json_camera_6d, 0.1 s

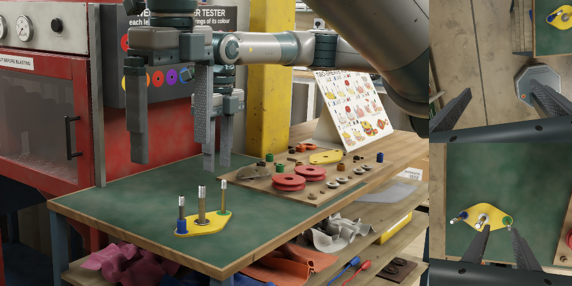R 6 47 1197, -2 97 25, 65 -18 74, 46. L -60 2 762, -1 97 25, 58 -20 79, 128. Base. Camera 474, 2 -97 -25
{"right": {"position": [0.006, 0.047, 1.197], "rotation": [-0.761, -0.178, 0.624, 0.649, -0.178, 0.740], "gripper": 0.046}, "left": {"position": [-0.060, 0.002, 0.762], "rotation": [-0.813, -0.156, 0.562, 0.583, -0.196, 0.789], "gripper": 0.128}, "base": [0.000, 0.000, 0.000]}

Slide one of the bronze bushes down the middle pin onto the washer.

{"right": {"position": [0.054, 0.029, 1.264], "rotation": [-0.761, -0.175, 0.625, 0.648, -0.180, 0.740], "gripper": 0.044}, "left": {"position": [-0.060, 0.001, 0.763], "rotation": [-0.813, -0.157, 0.561, 0.583, -0.193, 0.789], "gripper": 0.128}, "base": [0.000, 0.000, 0.000]}
